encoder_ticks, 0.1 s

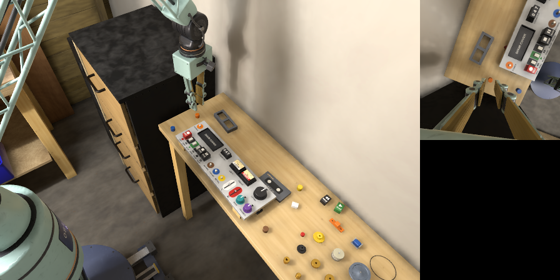R joints -13 41 106 -1 33 -93, 763 164 86, 0 -1 -100, -96 -28 0, 29. Torso joints 164. Base. Camera 331 -625 947, 33 54 -78, 84 -55 -2
1903,2512,3258,2040,2422,989,29,164,0,0,2048

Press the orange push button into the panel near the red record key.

1905,2511,3260,2048,2419,979,29,164,0,0,2048
